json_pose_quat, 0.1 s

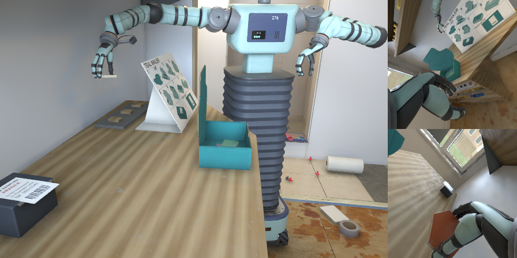R 433 -710 231, 10 -6 -99, 93 -35 11, 74, tips 12 -7 104, 17 79 105, 3 80 105. L 408 54 221, 17 0 -98, -33 94 -6, 36, tips 13 -15 105, 18 -64 105, 4 -64 105. Base. Camera 1513 -504 416, -93 10 -35, 10 99 0
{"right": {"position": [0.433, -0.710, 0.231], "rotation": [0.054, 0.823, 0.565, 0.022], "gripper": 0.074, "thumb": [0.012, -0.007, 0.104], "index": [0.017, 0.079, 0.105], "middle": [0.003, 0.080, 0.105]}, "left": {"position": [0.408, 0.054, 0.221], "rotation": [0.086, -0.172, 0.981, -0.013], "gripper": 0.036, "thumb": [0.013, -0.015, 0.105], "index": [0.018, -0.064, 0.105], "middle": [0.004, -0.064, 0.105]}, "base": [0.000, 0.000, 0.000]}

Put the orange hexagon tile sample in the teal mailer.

{"right": {"position": [0.470, -0.685, 0.253], "rotation": [0.080, 0.821, 0.564, 0.038], "gripper": 0.059, "thumb": [0.013, 0.029, 0.106], "index": [0.017, 0.056, 0.105], "middle": [0.003, 0.068, 0.104]}, "left": {"thumb": [0.013, -0.014, 0.105], "index": [0.018, -0.064, 0.106]}}
